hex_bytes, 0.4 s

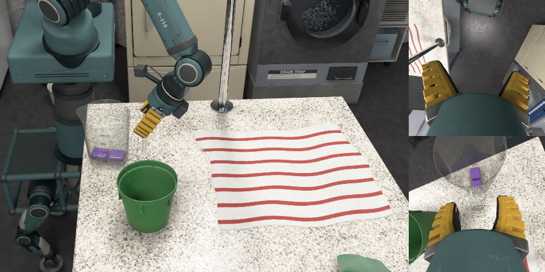R -106 714 953, -57 82 5, 9 0 100, 62. L -43 388 1476, 0 100 0, -13 0 99, 87. Camera 848, 3 62 78, 100 -6 0

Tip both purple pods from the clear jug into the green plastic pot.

8027FE837800800800BEB8007FF800800800800009
